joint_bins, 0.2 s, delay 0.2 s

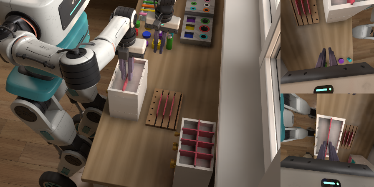R joints 107 24 -103 119 -79 78 -3, 339 -54 173, 0 0 -100, 100 8 0, 13. L joints 100 44 -111 113 -85 76 -19, 394 185 107, -7 0 -100, -99 -8 7, 13. Torso joints 346. Base. Camera 638 -865 1090, -19 62 -76, 95 30 0

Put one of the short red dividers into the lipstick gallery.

132 139 131 130 133 134 119 26 119 98 133 105 129 126 136 25 128 128 128 128
